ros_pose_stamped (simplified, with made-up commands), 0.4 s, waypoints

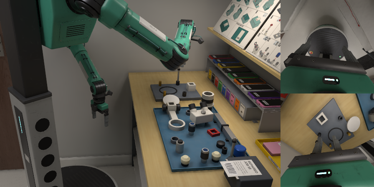R 671 -209 978, -1 -1 -100, -90 -43 1, 36. L 269 47 652, 0 0 -100, 0 -100 0, 110. Base. Camera -518 -1132 1494, 62 66 -43, 74 -68 2
right_pose: {position: {x: 0.6711, y: -0.2090, z: 0.9781}, orientation: {x: 0.847, y: -0.532, z: -0.001, w: 0.004}}
right_gripper: {position: 0.0355}
left_pose: {position: {x: 0.2689, y: 0.0465, z: 0.6518}, orientation: {x: -1.000, y: -0.001, z: 0.001, w: 0.000}}
left_gripper: {position: 0.1100}
base: {forward: 0.0000, left: 0.0000, turn_left: 0.000}

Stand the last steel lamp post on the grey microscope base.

right_pose: {position: {x: 0.5889, y: -0.3340, z: 0.9892}, orientation: {x: 0.838, y: -0.545, z: -0.003, w: 0.005}}
left_pose: {position: {x: 0.2688, y: 0.0460, z: 0.6519}, orientation: {x: -1.000, y: -0.001, z: 0.001, w: 0.001}}
base: {forward: 0.0000, left: -0.0001, turn_left: 0.000}
